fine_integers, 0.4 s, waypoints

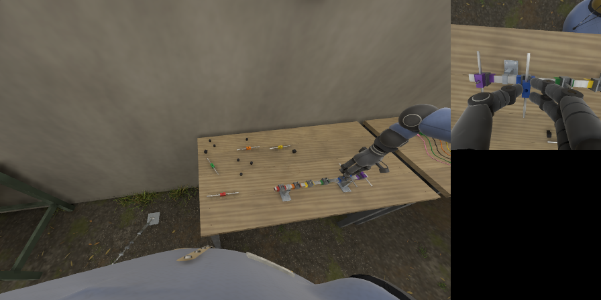R 637 -571 154, 1 1 -100, -29 96 0, 11, tips 0 -17 176, 15 17 178, -15 17 178. Base. Camera 132 2 834, 63 10 -77, 16 -99 -1
63702,-57093,15377,-4622,31008,84,1144,0,-1686,17615,1517,1715,17752,-1517,1700,17762,0,0,0

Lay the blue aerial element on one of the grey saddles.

63683,-57048,14726,-4623,31003,85,0,0,-856,17309,1517,1090,17523,-1517,1022,17546,0,0,1
